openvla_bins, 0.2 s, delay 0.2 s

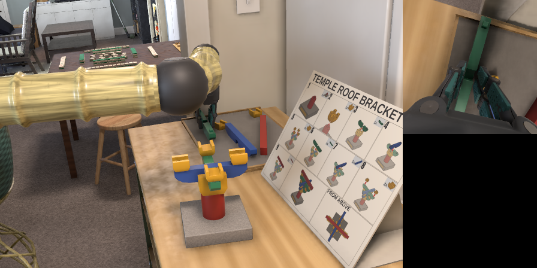R 13 -47 1483, 1 77 63, 98 -13 15, 27. Camera 560, -7 -92 -38

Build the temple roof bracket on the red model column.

128 128 128 129 128 128 27
